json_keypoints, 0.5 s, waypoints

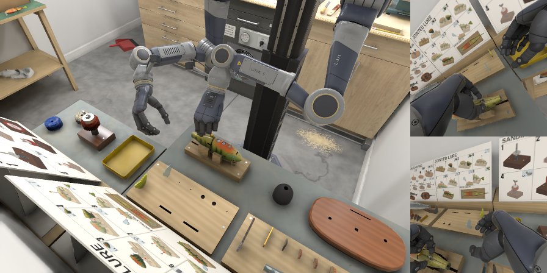R 482 -181 986, 0 75 -67, 100 0 0, 38, tips 15 20 124, 21 73 125, 4 73 125, -13 74 121, -28 76 110. L 413 -62 974, 0 0 -100, -99 -16 0, 5, tips 15 -33 125, 15 -61 125, 7 -44 74, -10 -40 66, -21 -39 60. Base. Camera 878 237 1569, -56 -35 -75, -55 84 2
{"right": {"points": [481.5, -270.7, 1066.2, 452.6, -181.2, 986.2, 510.8, -181.3, 986.2], "thumb": [14.8, 20.1, 124.2], "index": [21.3, 73.0, 125.5], "middle": [4.1, 73.4, 125.2], "ring": [-12.6, 73.7, 121.5], "little": [-28.0, 75.8, 109.7]}, "left": {"points": [412.8, -61.6, 1094.4, 400.8, -63.7, 974.3, 425.4, -59.7, 974.4], "thumb": [14.9, -32.7, 124.7], "index": [15.4, -61.2, 125.5], "middle": [6.5, -44.0, 73.8], "ring": [-9.6, -40.5, 66.0], "little": [-21.0, -39.2, 59.6]}, "base": [0.0, 0.0, 0.000]}

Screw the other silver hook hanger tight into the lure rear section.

{"right": {"points": [481.5, -270.8, 1066.1, 452.5, -181.4, 986.1, 510.9, -181.5, 986.1], "thumb": [14.8, 19.6, 124.2], "middle": [3.8, 73.4, 125.3], "ring": [-12.4, 72.9, 121.4], "little": [-27.9, 75.9, 109.7]}, "left": {"points": [414.8, -61.4, 1094.6, 403.4, -61.3, 974.7, 423.4, -61.5, 974.5], "thumb": [14.9, -43.5, 124.7], "index": [16.2, -51.4, 125.6], "middle": [6.5, -44.1, 74.0], "ring": [-9.7, -40.8, 65.6], "little": [-21.0, -39.3, 59.9]}, "base": [-0.2, -0.2, 0.000]}
